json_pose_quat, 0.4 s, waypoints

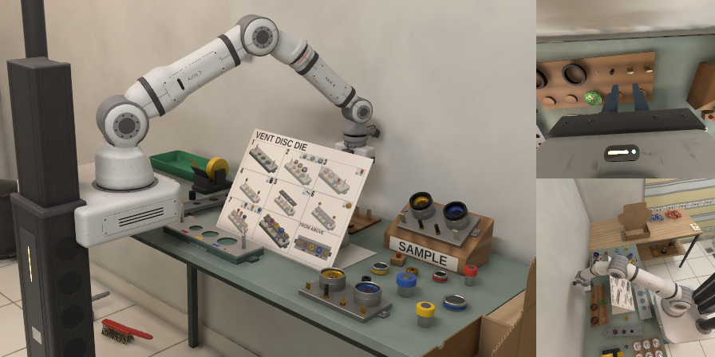R 667 -240 105, -1 0 -100, 8 -100 0, 24. Base. Camera -839 -1476 740, 65 69 -30, 73 -68 2
{"arm": {"position": [0.667, -0.240, 0.105], "rotation": [0.001, 0.999, 0.040, -0.003], "gripper": 0.024}, "base": [0.000, 0.000, 0.000]}

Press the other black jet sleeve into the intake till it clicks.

{"arm": {"position": [0.678, -0.207, 0.065], "rotation": [-0.001, 0.999, 0.040, -0.002]}, "base": [0.000, 0.000, -0.001]}
